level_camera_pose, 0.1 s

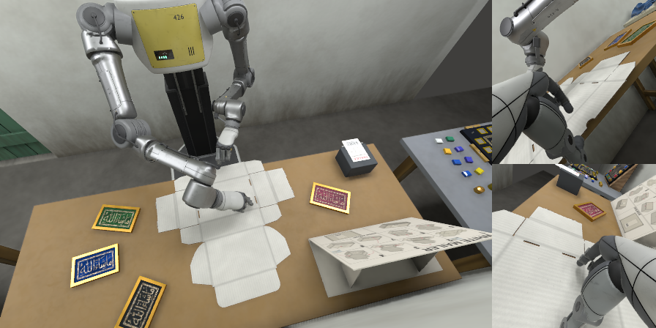R -41 853 375, 1 98 17, 100 -2 3, 74, tips 9 -10 133, 16 113 134, 7 47 80, -10 43 71. L -105 846 575, -11 90 -42, 22 43 87, 25, tips 15 -22 122, 17 -79 124, 6 -47 80, -11 -44 71. Base. Camera 877, 0 83 55, 100 0 0
R490713344501598517600498503074t500500500i500500500m500500500r500500500 L474712394489590458522543587025t500500500i500500500m500500500r500500500 B500500500

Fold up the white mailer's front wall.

Ri501500500 L474711394489590458522544587025r500500499
